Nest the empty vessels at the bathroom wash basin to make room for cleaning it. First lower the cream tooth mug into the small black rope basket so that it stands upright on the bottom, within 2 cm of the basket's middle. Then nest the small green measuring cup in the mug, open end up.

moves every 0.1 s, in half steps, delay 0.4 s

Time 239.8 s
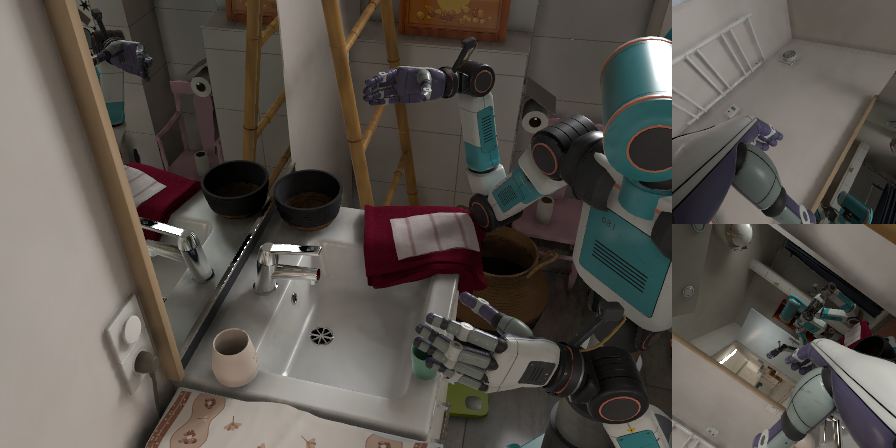C540 R522648538457487411410498544093t515490622i521603619m504605623r487605619l472601598e585735552 L528644386424486564554543573093t515510622i521397619m504395623r487394619l472399598e620732374

hold
R502494501e507494504 L502494501
R502480501e518480510 L502480501e496484507
R502466501e523464512 L504462502e494468511
R502454501e521452516 L502452501e493458508
R502446501e516448520 L500446500e490454506
R500452500e515452515 L500452500e494456506
R500460500e514458508 L500460500e502460505
R500462500e515460506 L501464498e502462505
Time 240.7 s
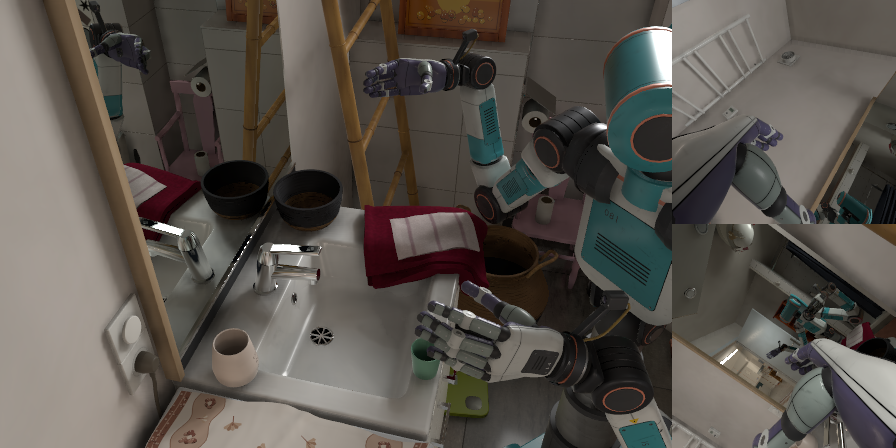C540 R523643538457487411410498544093t515490622i521603619m504605623r487605619l472601598e588730554 L528638386424486564554543573093t515510622i521397619m504395623r487394619l472399598e619728375

R500466500e516462504 L501466498e502464508
R500476500e521470495 L500478500e510472510
Re518486496
L500500500
R500500500
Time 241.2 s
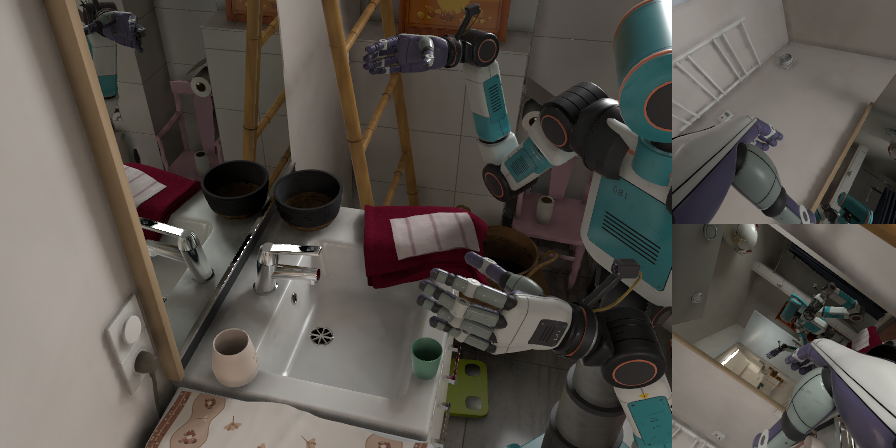C540 R523630538457487411410498544093t515490622i521603619m504605623r487605619l472601598e592716558 L528626386424486564554543573093t515510622i521397619m504395623r487394619l472399598e618716376

hold
hold
hold
Ri498500500m500490501r500496501
Ri497500500m500468497r500473503l501488505
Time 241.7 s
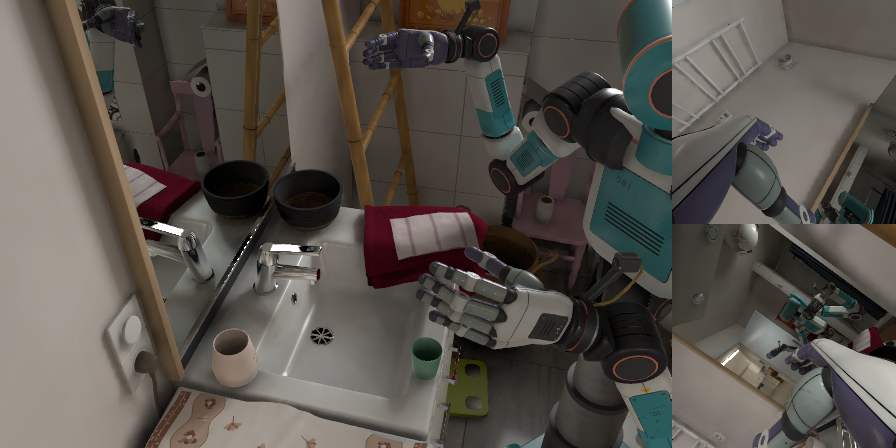C540 R522629538457487411410498544093t515490622i521603619m504605623r487605619l472601598e595713558 L527624386424486564554543573093t515510622i521397619m504395623r487394619l472399598e619712378

Ri495500500m501443480r501445490l504462505
Rm502447469r503438468l508441489
Rm501466472r504454457l509446470
Rr502479471l507469472
Rm501494492r501495489l504489480
Rm501497494r500499497
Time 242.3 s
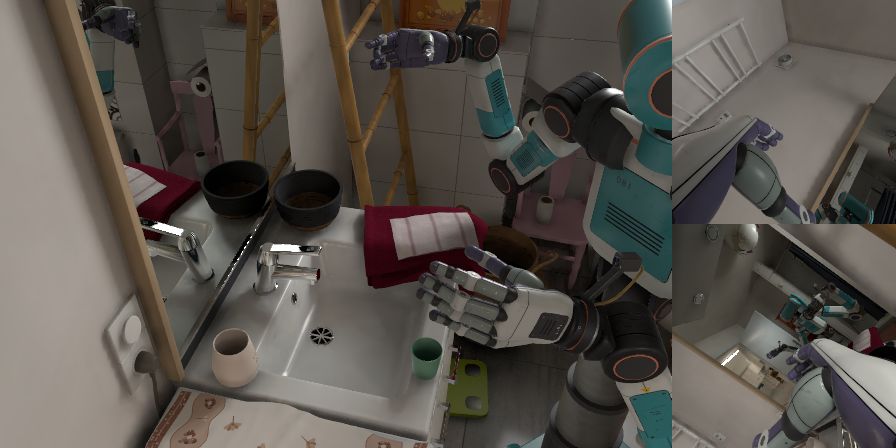C540 R523628538457487411410498544083t515490622i518603619m505573620r487578622l473588604e595713558 L528624386424486564554543573093t515510622i521397619m504395623r487394619l472399598e619712378

R496502495504498502500t500503500i500498501r501499495l502499494
R485512485512496504500t500505500i499496501m500499497
R476520473518494505500t500505500i499496501r500499497
R468528462526490507500t500505500i500497501
R463534455531488510500i500499500
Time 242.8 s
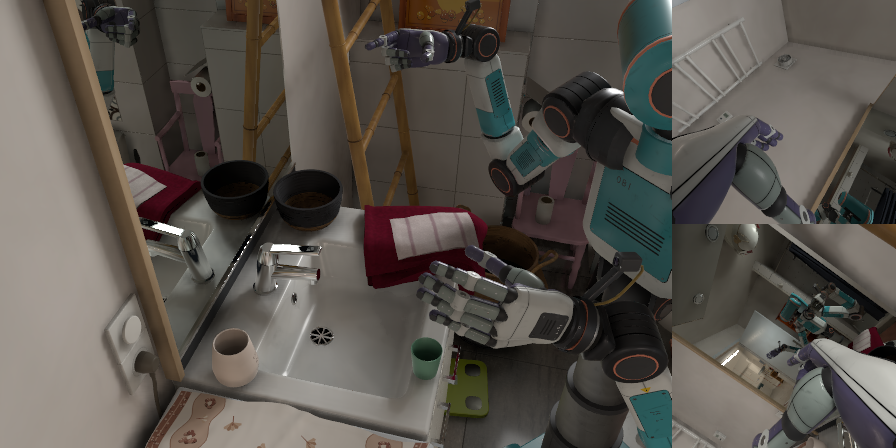C540 R523628538457487411410498544065t515490622i516603619m506537590r491532583l481533574e595713558 L528624386424486564554543573093t515510622i521397619m504395623r487394619l472399598e619712378

R459536453533488511500i500499500
R459538453533488511500t500503500
R459538453534488509500t500515501i500488503m500499498r500499497l501499498
R459538453534488509500t500499500i500503499m500500501r500500499l500500501
R459536453533488511500t500496500i500502500m500500501l500500501
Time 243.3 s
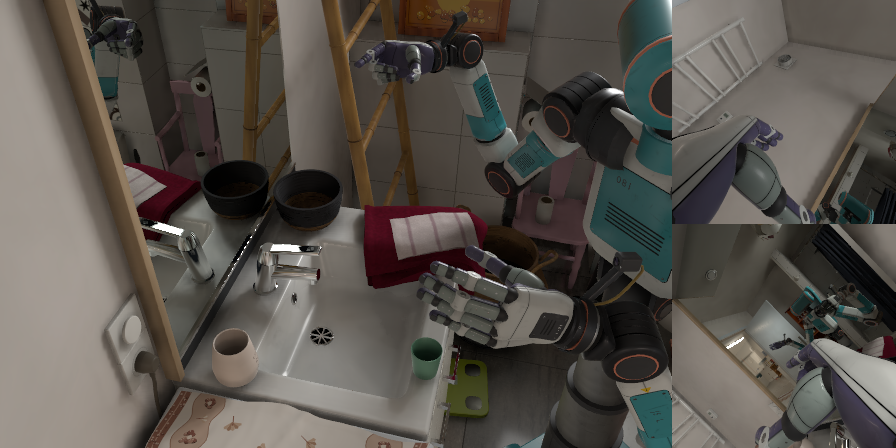C540 R515635529464503407408484535055t515497622i515599620m506536587r491531579l482533570e592713557 L528624386424486564554543573093t515510622i521397619m504395623r487394619l472399598e619712378

R459536453533486511500t500494499i500502499
R460538451534488509500t500497499i500499500
R460538451533488511500
R460538451533488511500i500501500
R460538451534488509500
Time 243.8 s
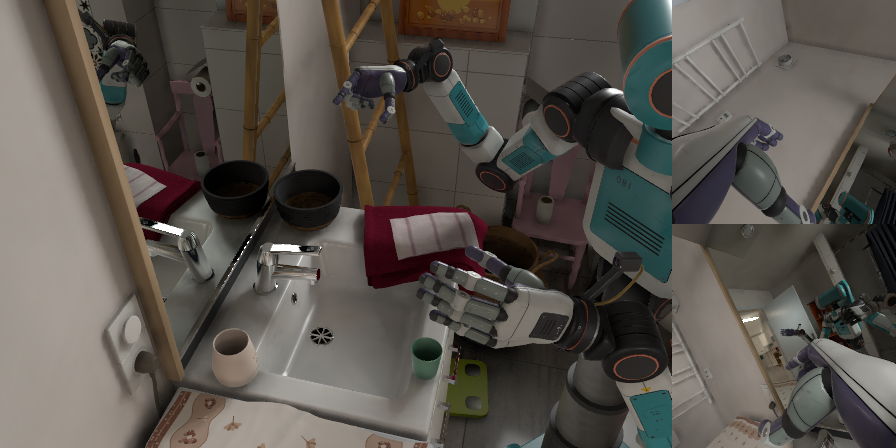C540 R504647516474530408407466515051t515501623i515597620m506536587r491531578l482532570e586710560 L528624386424486564554543573093t515510622i521397619m504395623r487394619l472399598e619712378

R460536451533488511500
R460536451533488511500
R461538450533488511500
R461538450533488511500
R461536450533488511500
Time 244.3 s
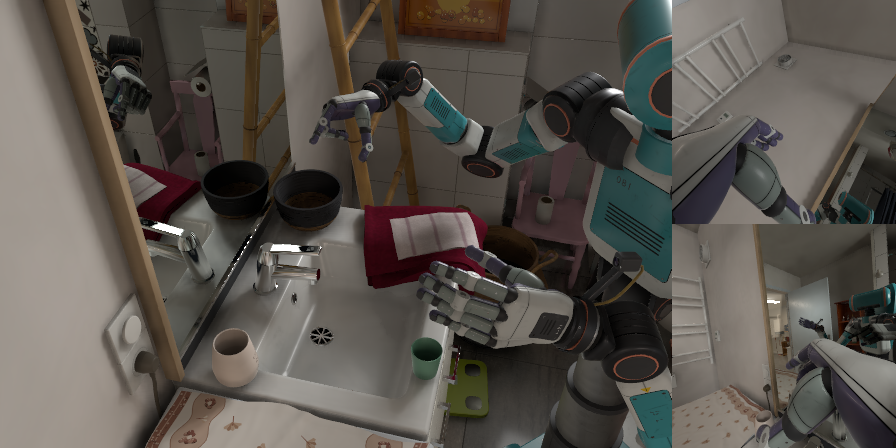C540 R493659502481556419411456490053t515498622i515597621m506536587r491531578l482532570e577702564 L528624386424486564554543573093t515510622i521397619m504395623r487394619l472399598e619712378

R461536450533488511500
R460536449533488511500
R461536447533488511500
R462536448532488513500
R461536450532488513500e444492456
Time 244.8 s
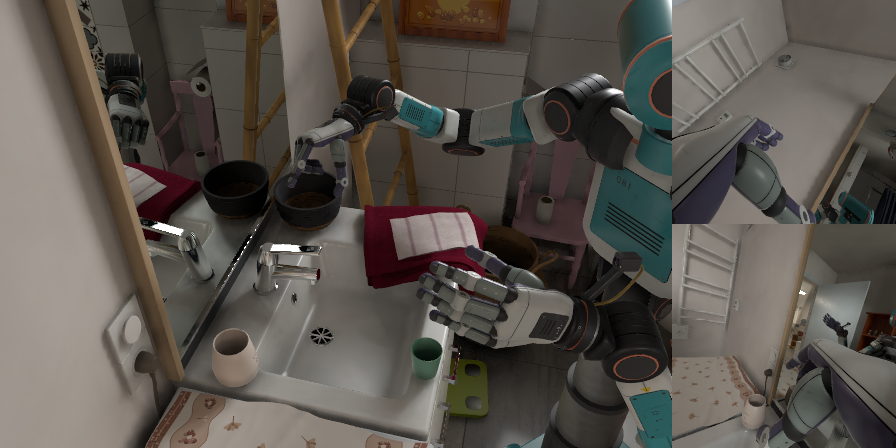C540 R481671489484578439418455464053t515498622i515597621m506536587r491531578l482532570e564691568 L528624386424486564554543573093t515510622i521397619m504395623r487394619l472399598e619712378

R461536447531488510500
R460536444531488510500
R460536444533488511500
R461536445532488513500
R462536443532488513500
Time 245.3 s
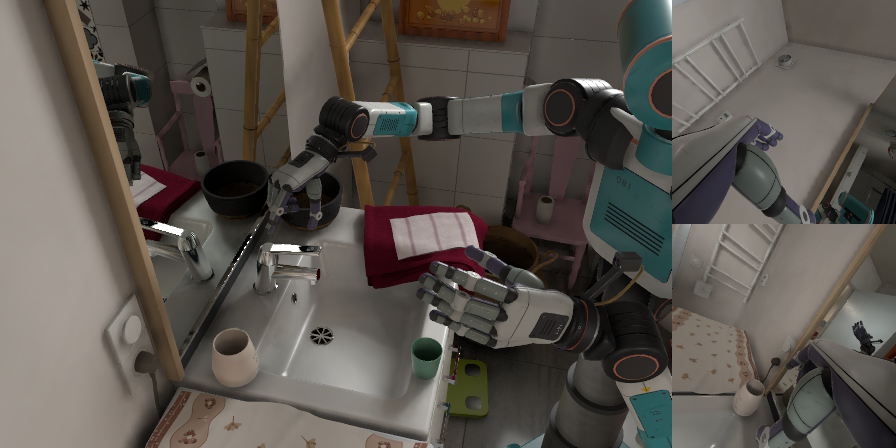C540 R470683475480592465429462441053t515498622i515597621m506536587r491531578l482532570e548681562 L528624386424486564554543573093t515510622i521397619m504395623r487394619l472399598e619712378

R462536443533488511500
R461534442533488511500
R462532443532488513500
R466530450528488511500
R471526457525490509500
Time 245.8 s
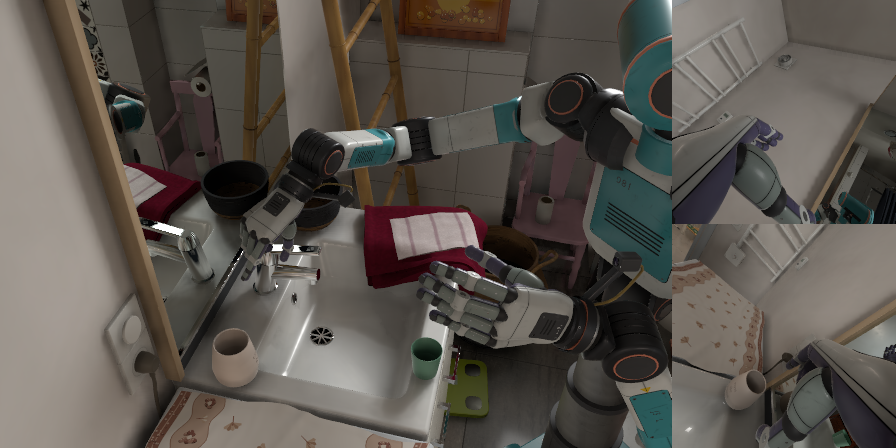C540 R458694461474596492440478423053t515498622i515597621m506536587r491531578l482532570e534683542 L528624386424486564554543573093t515510622i521397619m504395623r487394619l472399598e619712378

R480518469517494507500
R490510481509496505500
R496502491504498502500
hold
hold
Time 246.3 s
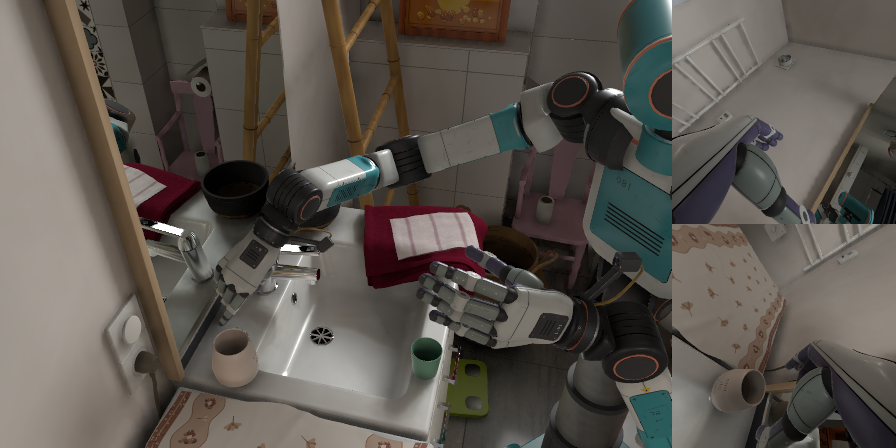C540 R448704448465592517451497413053t515498622i515597621m506536587r491531578l482532570e526681522 L527624386424486564554543573093t515510622i521397619m504395623r487394619l472399598e619712378

R489520499
R480542496
R482564495
R490574497
R496568500
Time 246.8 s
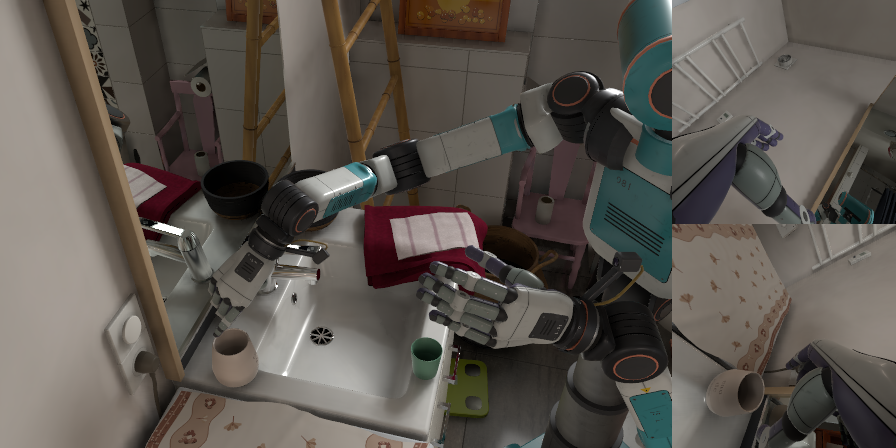C540 R446705446463591520452500412053t515498622i515597621m506536587r491531578l482532570e525681518 L527624386424486564554543573093t515510622i521397619m504395623r487394619l472399598e619712378

R500554500
R503540499
R502528501
R500514500
hold
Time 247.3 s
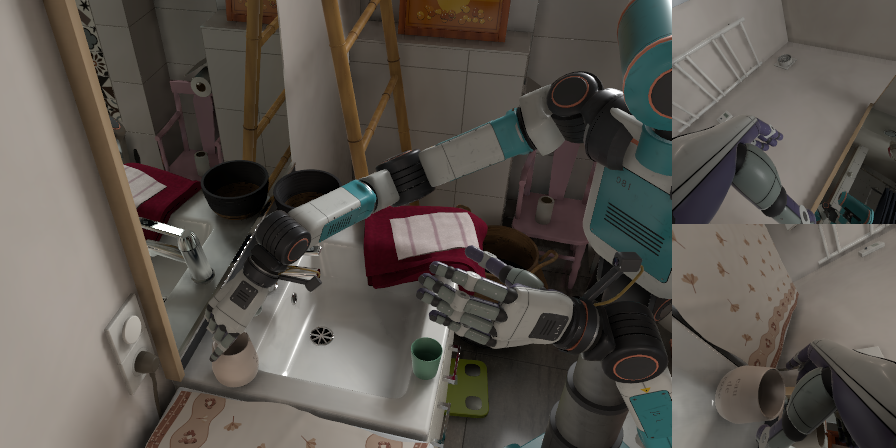C540 R442722445463591520452500412053t515498622i515597621m506536587r491531578l482532570e527685514 L527624386424486564554543573093t515510622i521397619m504395623r487394619l472399598e619712378

hold
Rt500502500
Rt500505500i500497501
hold
Rt500505500i500496501
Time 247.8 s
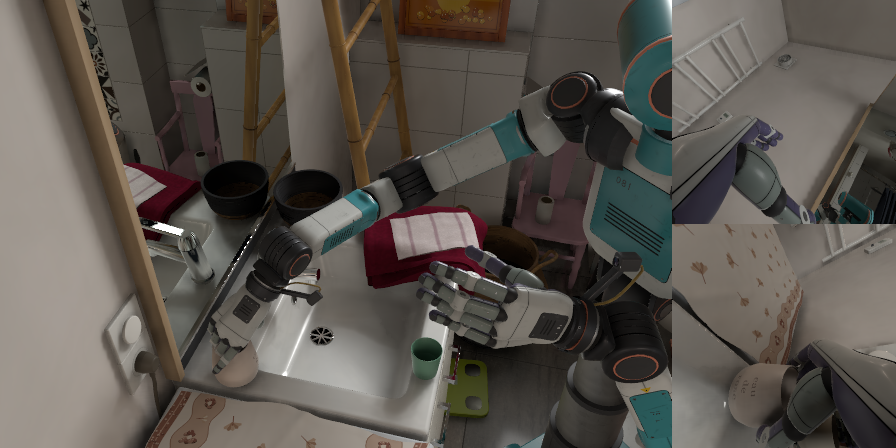C540 R442729445463591520452500412053t515498622i515597621m506536587r491531578l482532570e528688514 L528624386424486564554543573093t515510622i521397619m504395623r487394619l472399598e619712378

Rt500499500i500496501
Ri500495501
Ri500495501
Rt500505501m500500499
Rt500515500i500487501m500499497r500499496l501500498
Rt501525499i501478501m500498496l502499496
Rt501526498i501476500m500498496r500499496
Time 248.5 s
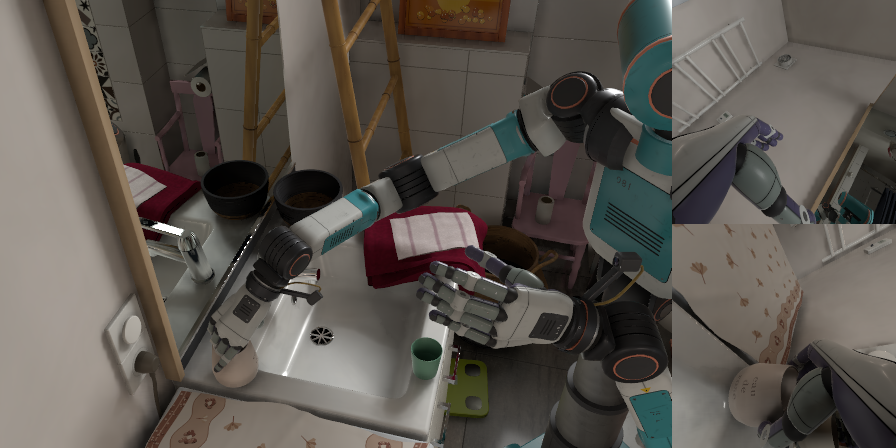C540 R442729445463591520452500412048t515501622i515591622m506536587r491531578l482532570e528688514 L527624386424486564554543573093t515510622i521397619m504395623r487394619l472399598e619712378

Rt501527497i502474500m500498496r500499496l502500496
Rt501528497m500498496r500499496l502500496
Rm501499496r500499496l501499496
Rm501499496r500499496l501499496
R502498501m500499496r500499496l500499496
R501484503m500499496r500499496
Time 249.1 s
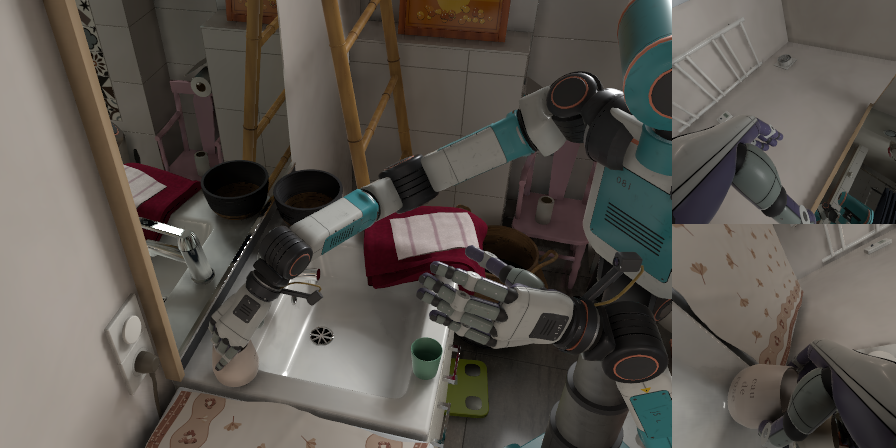C540 R442728445463591520452500412042t515503622i515587623m506534582r491530574l483531565e528688514 L528624386424486564554543573093t515510622i521397619m504395623r487394619l472399598e619712378

R501462503m500499496r500499496l500500498
R502436505499502502500t502528497i501476499m500499496r500500496l500501498
R504418514
R508408527500506500500m500500497r500500497
R513406543500508500500
R516414559500508500500m500501498r500500497l501500500
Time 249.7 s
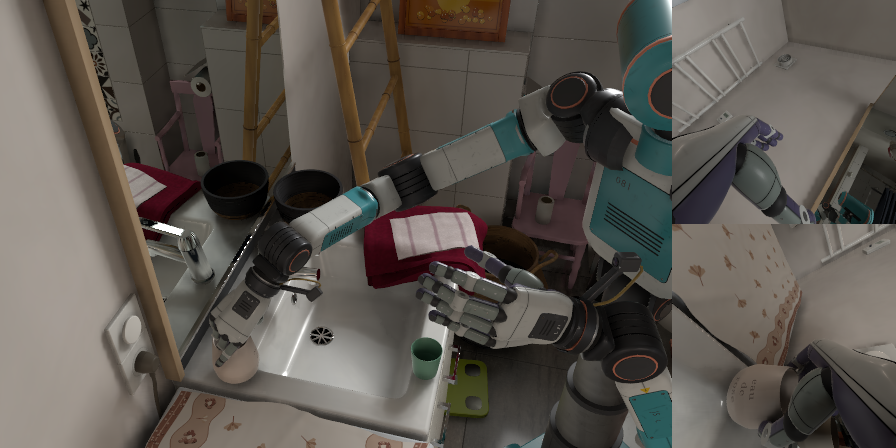C540 R442725445463591520452500412042t515503622i516587623m507532575r492528568l483530559e528687514 L527624386424486564554543573093t515510622i521397619m504395623r487394619l472399598e619712378

R518422571501510498500
R522436582501510498500
R525448588500510500500
R526460596500510500500
R525468600501510498500e529472586
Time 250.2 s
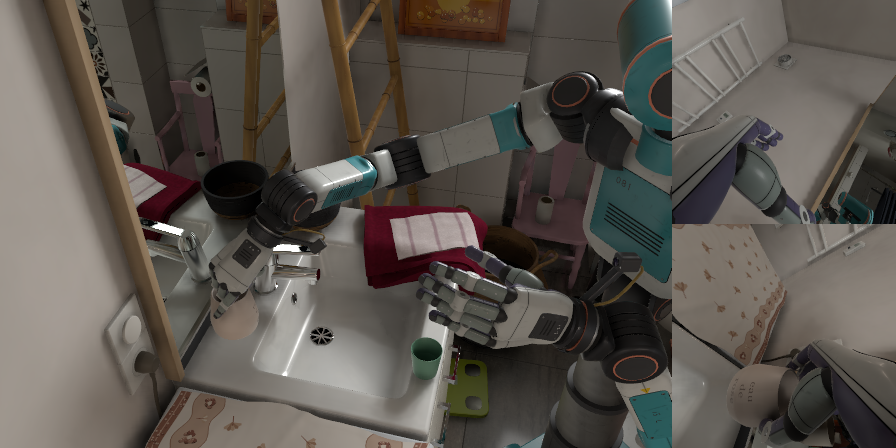C540 R445701455463590522447499415039t516505622i516586623m507532571r492528565l483531557e526680524 L527624386424486564554543573093t515510622i521397619m504395623r487394619l472399598e619712378

R527476601501510498500
R529484602501510498500
R528490604501510498500
R527496606498510499500
R528502604498510499500
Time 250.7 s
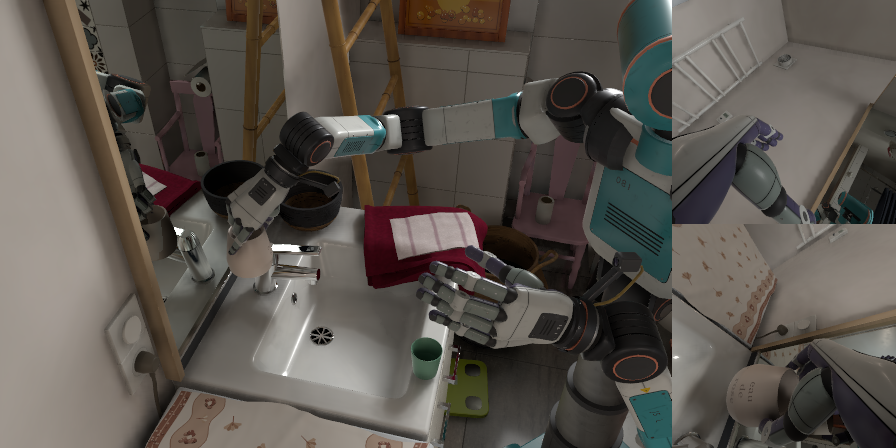C540 R451688480465590526439499420039t516505622i516586623m507532570r492528564l483531556e531673545 L527624386424486564554543573093t515510622i521397619m504395623r487394619l472399598e619713378

R528506604501510498500
R528508599501510498500
R527512597500510500500e566334542
R526516598500510500500
R525520605500510500500
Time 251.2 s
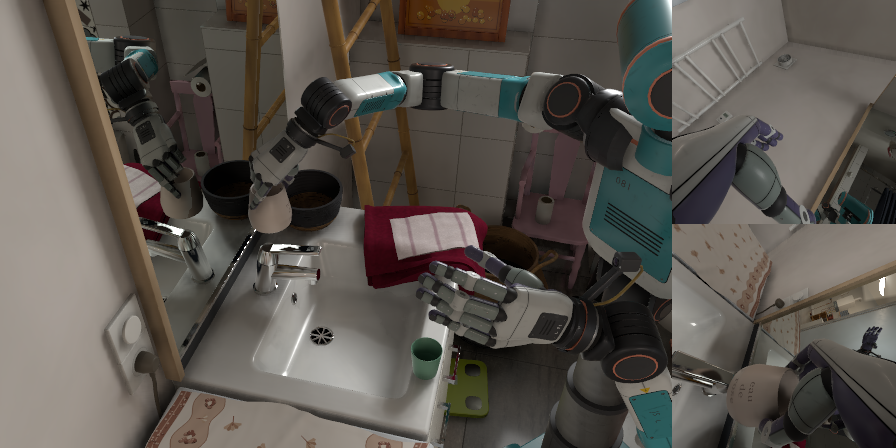C540 R459686509468590528432499427039t516505622i516586623m507532570r492528564l483531556e546660570 L527624386424486564554543573093t515510622i521397619m504395623r487394619l472399598e619713378

R527528601501510498500
R526530596500510500500
R523530588500510500500
R520530577501508498500
R515524556501506498500
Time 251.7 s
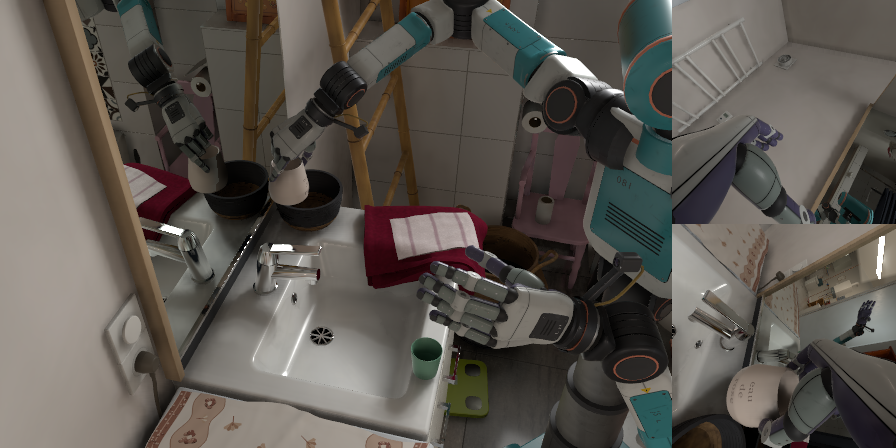C540 R467691537471590532426499433039t516505622i516586623m507532570r492528564l483531556e563623581 L528624386424486564554543573093t515510622i521397619m504395623r487394619l472399598e619712378

R511516535
R506506515502502501500
R503500504
hold
hold
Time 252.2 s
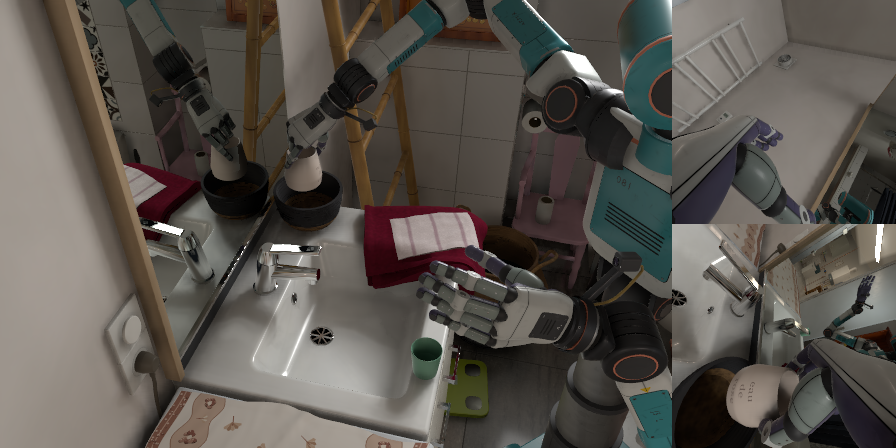C540 R472700560474591533420500439039t516505622i516586623m507532570r492528564l483531556e570615581 L527624386424486564554543573093t515510622i521397619m504395623r487394619l472399598e619712378

R503518504
R504540509
R501560507
R501574503
R501572498
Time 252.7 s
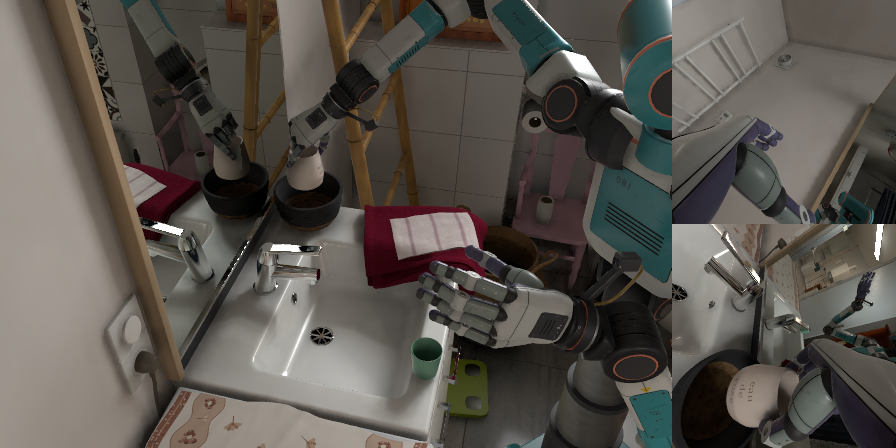C540 R473701562474590534420500440039t516505622i516586623m507532570r492528564l483531556e570615581 L527624386424486564554543573093t515510622i521397619m504395623r487394619l472399598e619712378

R501560498
R501544498
R503528499
R503520499
R500518500t501520498i501482500
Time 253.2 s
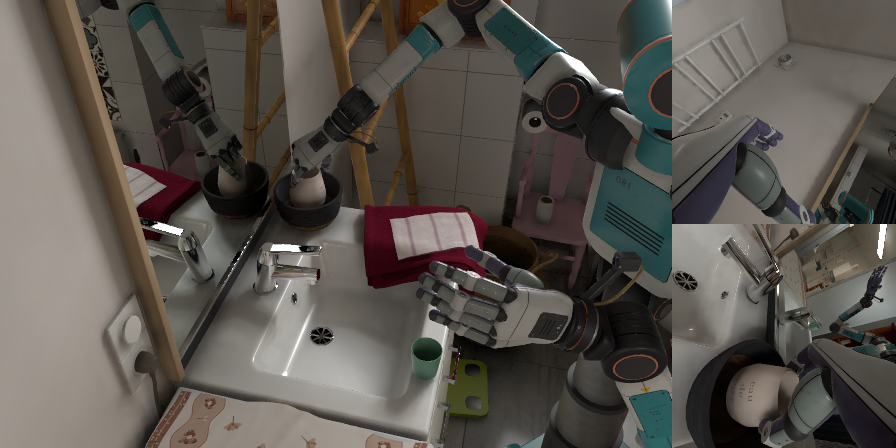C540 R473718563474590534420500440039t516505622i516586623m507532570r492528564l483531556e567627583 L527624386424486564554543573093t515510622i521397619m504395623r487394619l472399598e619712378

R500510500t500507500i500494500r500500499
Rt501500500i500501500r500500501
Rt501499500r499500500
Ri501500500r500500499
Rt500499500i500499500r500500499
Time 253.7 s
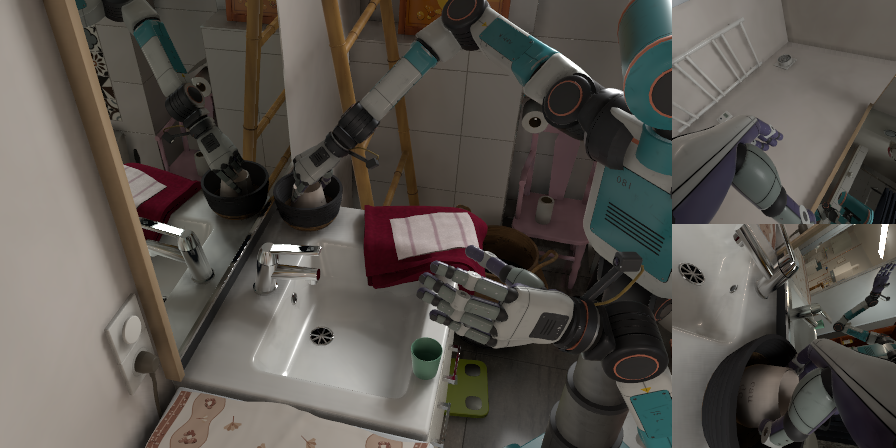C540 R473726563474590534420500440040t515504622i516586623m507532570r492528564l483531556e565633584 L528624386424486564554543573093t515510622i521397619m504395623r487394619l472399598e619712378

Rt500497500i500501500
Rt500493500i500505499m500501505r500500503l500499503
Rt500492500i500508498m500502510r500500505l499500505
Rt500496500m500503512r499502508l499501510
Rt499500500i500502500m499503510r499502507l500501507
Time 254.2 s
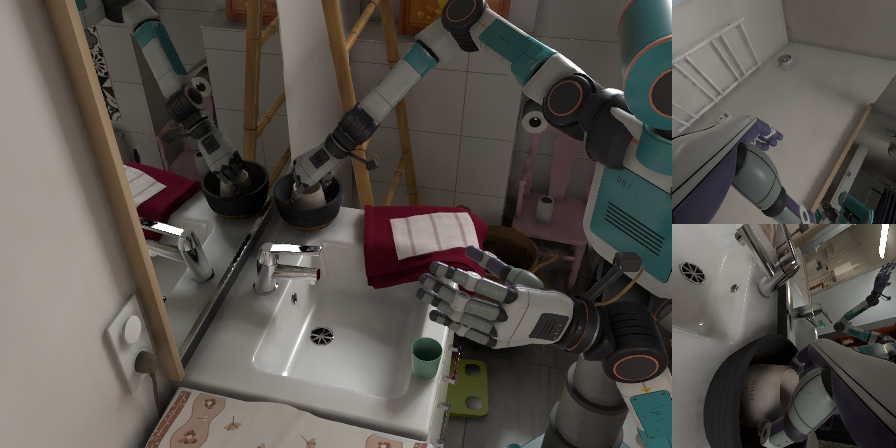C540 R473727563474590534420500440043t516503622i516590622m507532570r492528565l483531556e565634584 L528624386424486564554543573093t515510622i521397619m504395623r487394619l472399598e619712378

Rt500502500i500499500m499502507r500501504l500500504
Rt500503500i500498501r500501503l500501502
Rm500501502r500501503l500501502
Rm500501501l500501505
R500496500t500501500i500501500r500501502
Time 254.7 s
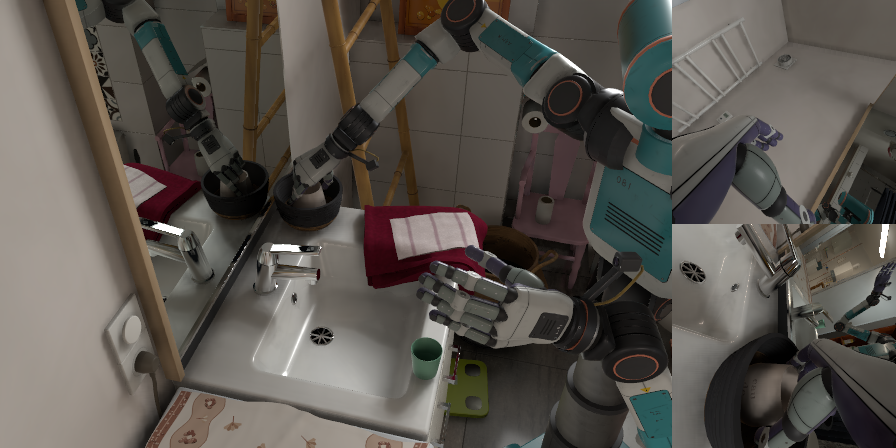C540 R473727563474590534420500440056t515496622i516598620m507535582r491530573l482531564e565634584 L528624386424486564554543573093t515510622i521397619m504395623r487394619l472399598e619712378

R500478500t500505500i500497501
R503458499t500501500i500499500
R505446496t500508501i500492502m500499499r500500498l501500500
R509442487500496500500t500501500i500499500m500500501r500500499l500500501
R523448465498490499500t500502500i500498500
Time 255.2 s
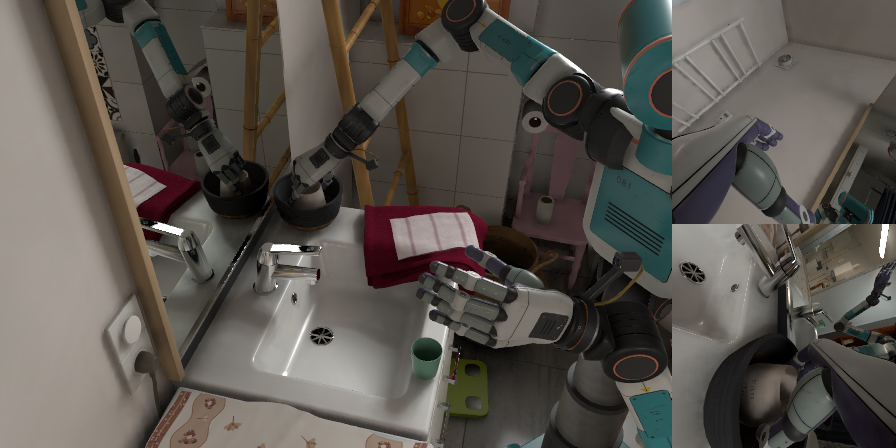C540 R473727563474590534420500440053t515499622i516596621m506536586r491531578l482532569e565634584 L527624386424486564554543573093t515510622i521397619m504395623r487394619l472399598e619712378

R538460443498484499500t500511499i500489501m500499498r500499498l500500499
R546472427500476500500t499499500i499499500m501500500r499500500l500501501
R549480417501468498500t499501500i499499501m501500500
R550488416499466497500t500494500i500506499m500501501r500500501e506482497
R548494415498466499500e500486496
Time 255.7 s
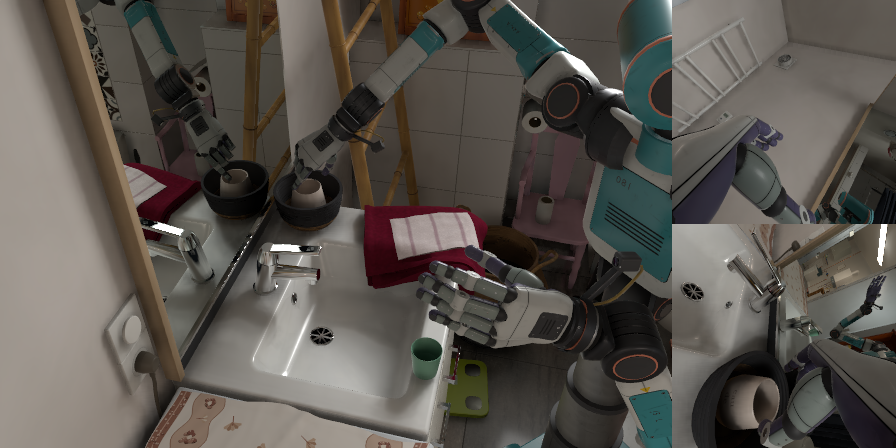C540 R477713557472590532423500436045t516504622i516591622m506536587r492532578l482532570e569623583 L527624386424486564554543573093t515510622i521397619m504395623r487394619l472399598e619712378

R547496414498464499500e490484490
R545500413499464497500r500500499
R543502412499464497500
R543502412498464499500
R542504414498464499500
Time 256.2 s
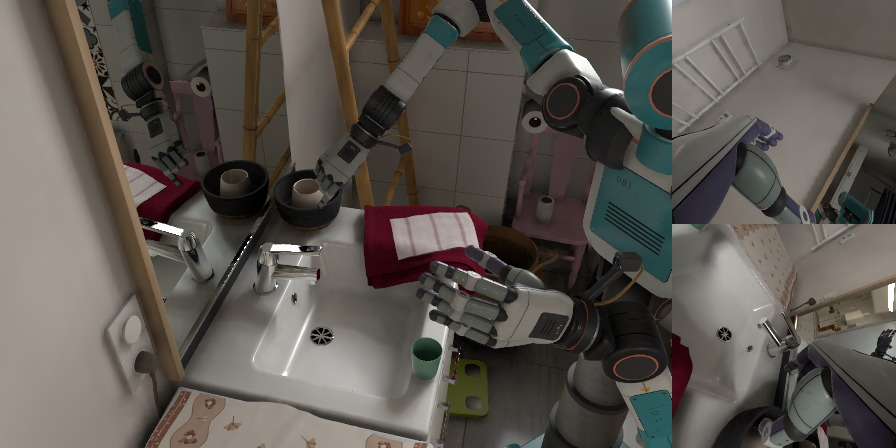C540 R490708534464590523446500416045t515504622i515591622m506536587r491531579l482533570e572617583 L528624386424486564554543573093t515510622i521397619m504395623r487394619l472399598e619712378

R542504414499464497500
R543506412499464497500
R544506410498464499500e458522484
R543506412498464499500
R544508415498466499500
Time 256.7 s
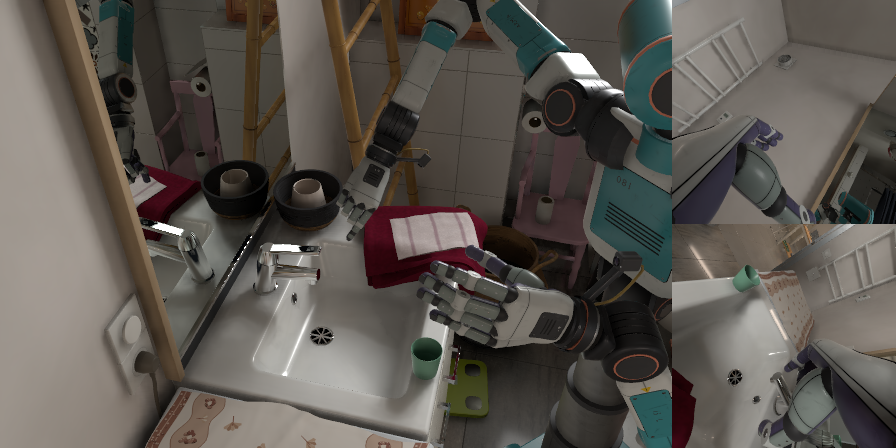C540 R502709508460591510479501402046t515503622i516591622m506537587r491532578l482533570e565615579 L528624386424486564554543573093t515510622i521397619m504395623r487394619l472399598e619712378

R539508423498470499500
R534506437498476499500e466542484
R532504440500478500500e453500461
R535506430500472500500e435466431
R542508418499468497500e428462411
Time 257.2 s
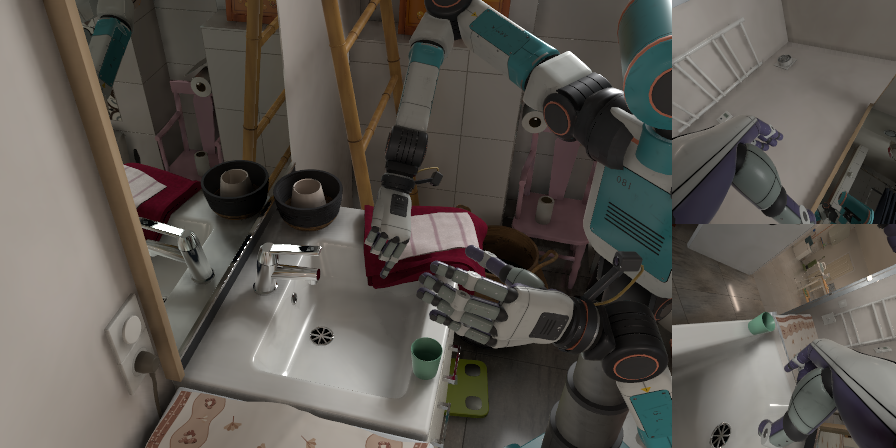C540 R514711483460592496512501401046t515503622i516591622m506537587r491532578l482533570e553623574 L527624386424486564554543573093t515510622i521397619m504395623r487394619l472399598e619712378

R544510415499468497500e431476408
R539510419498470499500e439484406
R529508434496476498500e454484416
R518506450496482498500
R509502471498488499500
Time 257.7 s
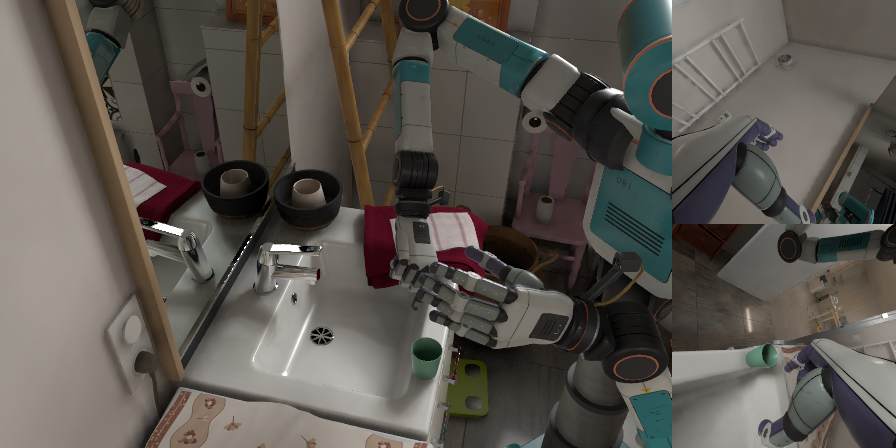C540 R524714463463592486538501407046t515503622i516591622m506537587r491532578l482533570e538623560 L527624386424486564554543573093t515510622i521397619m504395623r487394619l472399598e619712378

R503500486
R501500494499498502500
hold
hold
hold
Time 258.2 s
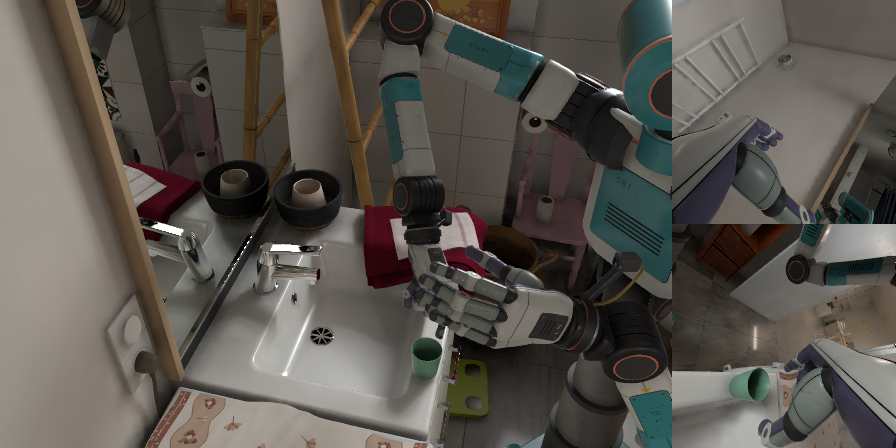C540 R530715449468592479554500416046t515503622i516591622m506537587r491532578l482533570e527618540 L527624386424486564554543573093t515510622i521397619m504395623r487394619l472399598e619712378

R506518485
R511536472
R507540479e482550483
R505534491e487514470
R505530496e488494464
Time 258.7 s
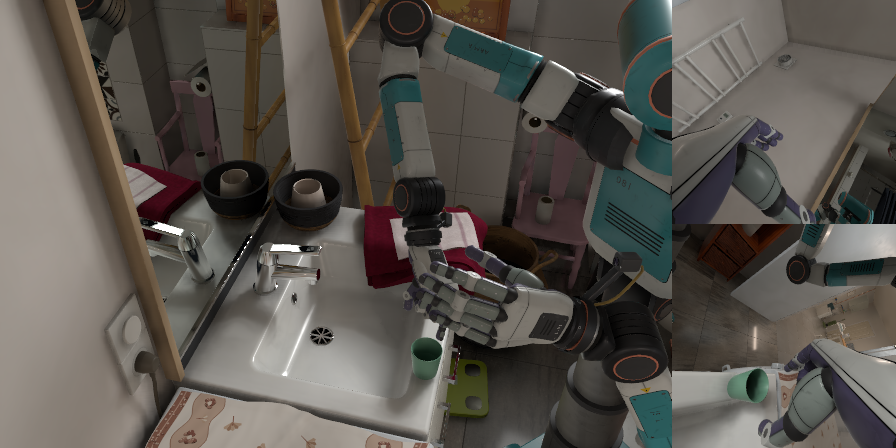C540 R530716448467592479554500416046t515503622i516591622m506537587r491532578l482533570e526619540 L528624386424486564554543573093t515510622i521397619m504395623r487394619l472399598e619712378

R504530497e489494462
R503528499501500498500e490496463
R500526500e491492466
R500516500e494496477
Re498494492
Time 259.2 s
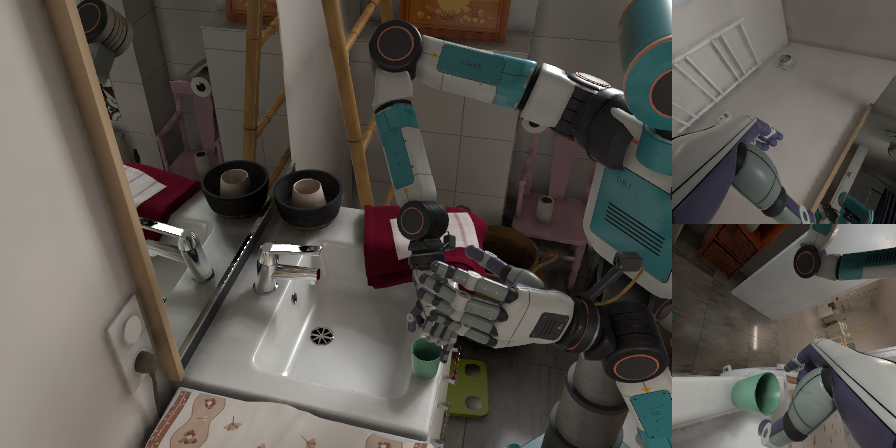C540 R532726443467592479554500416046t515503622i516591622m506537587r491532578l482533570e522628533 L528624386424486564554543573093t515510622i521397619m504395623r487394619l472399598e619712378

hold
Rt500501500i500499500
Rt500504500i500496501
Rt500505500
R502500501
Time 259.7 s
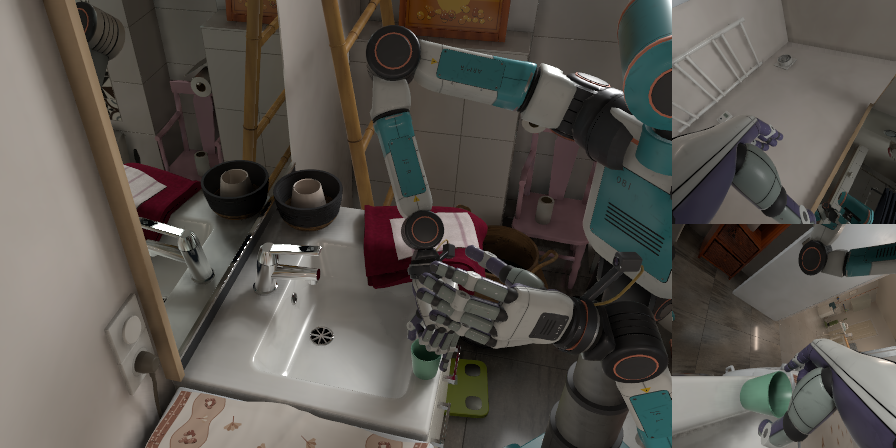C540 R532731443468592479554500416046t515503622i516591622m506537587r491532578l482533570e520626526 L528624386424486564554543573093t515510622i521397619m504395623r487394619l472399598e619712378

Ri500496501
Rt500502500i500495501
Ri500495500
Rt500502500i499495500
Ri499496500
Rt500502500i500494500
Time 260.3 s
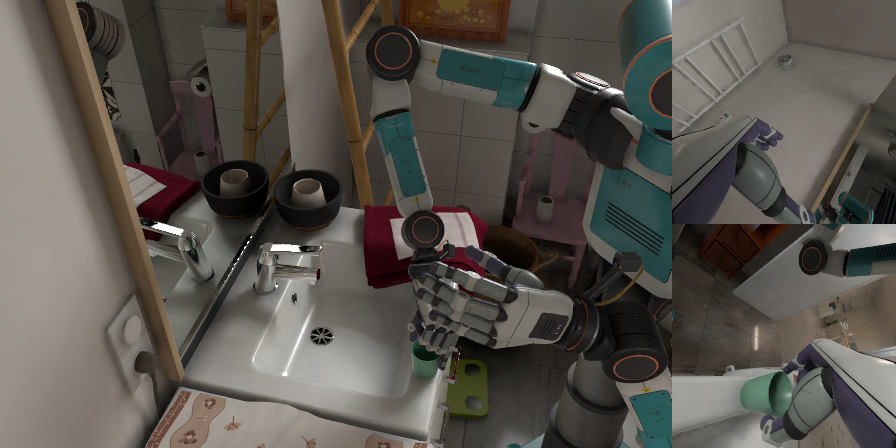C540 R532731443468592479554500416038t515508622i516586623m506537587r491532578l482533570e520626526 L528624386424486564554543573093t515510622i521397619m504395623r487394619l472399598e619712378

Rt500503500i500494500
Ri500498500
Rt500509499i500494500m500499498r500499497l501499498
Rt501514498i501488499m500498496r500499496l501499496
Ri501486499m500498496r500499496l502499496
Rt501514498i501484499m500498496r500499496l502499496
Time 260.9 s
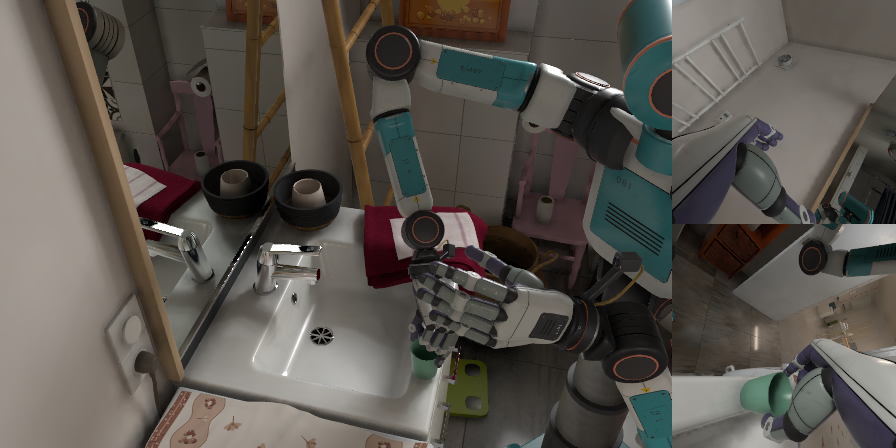C540 R532731443468592479554500416033t515510622i515579623m506537587r491532578l482533570e520626526 L528624386424486564554543573093t515510622i521397619m504395623r487394619l472399598e619712378

Rt501515498m500498496r500499496l502500496
Rm500499496r500499496l501499496
Rm500499496r500499496l501499496
R500498500m500499496r500499496l500499496
R499488502m500499496r500499496
R498472504m500499496r500499496
